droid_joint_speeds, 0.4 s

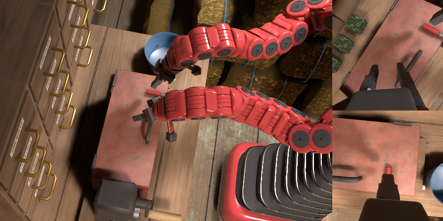R joints 17 19 -33 13 -42 -34 22, 681 52 264, 32 2 -95, 1 -100 -2, 0. L joints 43 14 -36 20 -40 -37 -71, 699 195 307, 41 -20 -89, -75 -63 -21, 34. Torso joints 880. Camera 634 821 1666, 0 -44 -90, -98 -17 9

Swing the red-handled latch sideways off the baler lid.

[-0.24, -0.01, 0.18, -0.06, 0.13, 0.10, 0.16, 1.00, -0.29, -0.13, 0.17, 0.22, 0.35, -0.03, -1.03, 0.57, 0.001]
